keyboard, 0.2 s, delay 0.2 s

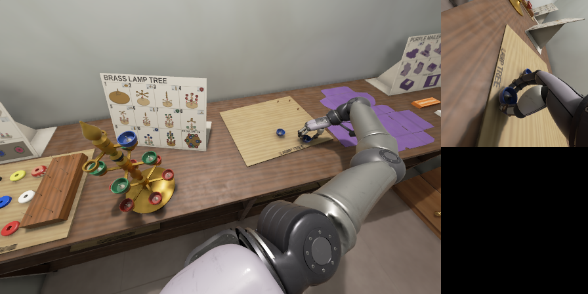R 395 522 430, 0 100 0, -99 0 13, 34, tips 13 15 104, 20 61 105, 5 62 105, -8 34 52. Base. Head -31 54. Camera 557, 0 81 59, 100 0 0

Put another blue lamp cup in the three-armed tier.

> a6 r37 w1 x15 ring 0 0 -2
